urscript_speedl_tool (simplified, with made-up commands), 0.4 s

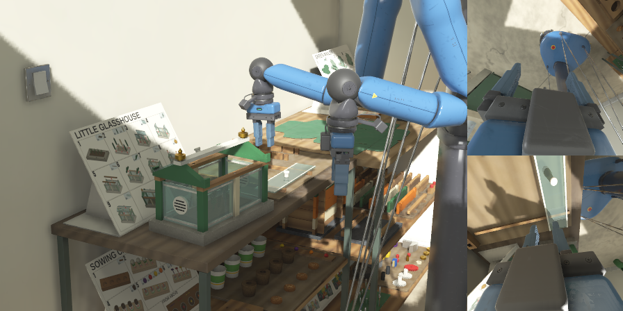R 100 585 2181, 6 100 -4, 86 -7 -50, 30. L 243 519 1582, 0 100 0, 8 0 100, 94. Base. Camera 734, 0 28 96, 100 -1 0

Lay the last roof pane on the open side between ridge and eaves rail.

right: speedl(in_tool([0.148, 0.084, 0.129, 0.16, 0.02, -0.04]), a=5)
right: rq_move(173)
left: speedl(in_tool([0.000, 0.000, 0.000, 0.00, 0.00, 0.00]), a=5)
left: rq_move(0)
set_base([0.000, 0.000, 0.000])
